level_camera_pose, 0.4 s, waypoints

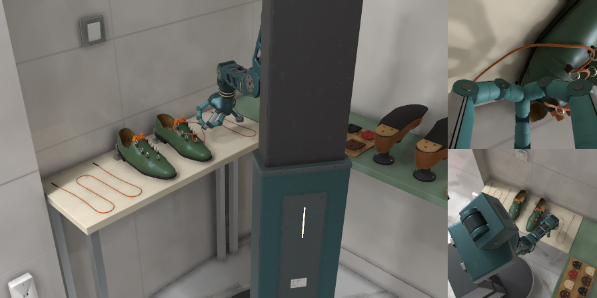R -87 875 1714, -62 78 -7, -68 -57 -46, 0, tips 0 -7 135, 8 5 136, -8 4 137. Base. Camera 934, -1 49 87, 100 1 0
R478719679438578493432443454000t500500500i500500500m500500500 B500500500

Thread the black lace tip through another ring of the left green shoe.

R492723674450586497415450482000t500501499i497498497m504498497
